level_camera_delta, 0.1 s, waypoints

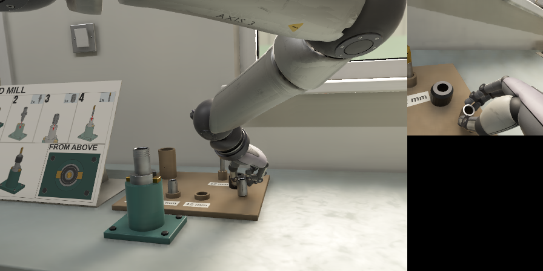R 72 214 678, -17 86 47, 94 1 33, 16, tips 13 25 105, 20 52 106, 5 54 105, -8 34 55. Base. Camera 1051, -1 17 99, 100 4 0

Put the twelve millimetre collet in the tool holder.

R500494501500500500484t500508497i499497499m500497499r500500497 B500500500
